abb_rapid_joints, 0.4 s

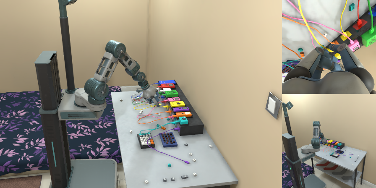R joints 56 -97 28 121 17 4 28, 554 80 104, 52 7 -85, 84 12 52, 0, tips 0 21 128, 13 0 160, 0 -19 95, -14 0 161. Torso joints 585. Base. Camera 322 -1707 1115, 6 89 -46, 100 -6 2
MoveAbsJ [56.1,-96.7,28.1,121.0,16.6,3.6,27.6], vmax, fine, tool0;
g_MoveTo 0.0;
Set_thumb [0.0,21.5,128.0];
Set_index [12.9,0.0,160.2];
Set_middle [0.0,-18.7,95.3];
Set_ring [-13.7,0.0,161.2];
Set_torso [585.4];
Set_base [0.0,0.0,0.0];

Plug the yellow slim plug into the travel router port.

MoveAbsJ [54.3,-91.8,30.7,116.2,15.3,4.7,24.5], vmax, fine, tool0;
Set_thumb [0.0,27.4,121.6];
Set_index [-0.3,0.0,153.5];
Set_middle [0.0,-23.3,98.0];
Set_ring [0.1,0.0,154.8];
Set_base [-0.1,0.0,0.0];
